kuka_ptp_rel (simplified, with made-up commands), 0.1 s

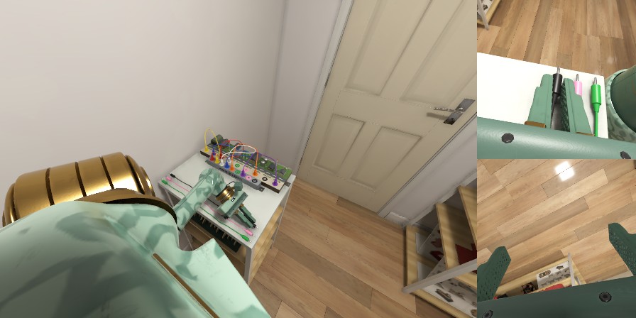R joints 17 140 -10 122 162 -87 39, 294 -398 420, 0 0 -100, 0 100 0, 110. L joints -6 17 22 95 115 -116 126, 332 279 27, 22 -81 -54, -97 -24 -2, 11. Torso joints 417. Base. Head 50 42. Camera 95 64 621, 48 57 -67, 77 -64 0

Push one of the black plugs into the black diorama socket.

R: PTP_REL {A1 -0.04, A2 -0.01, A3 0.01, A4 -0.08, A5 0.03, A6 -0.04, A7 -0.03}
L: PTP_REL {A1 0.49, A2 1.06, A3 0.16, A4 3.22, A5 0.38, A6 -2.02, A7 -0.31}
L: GRIP(0.0)
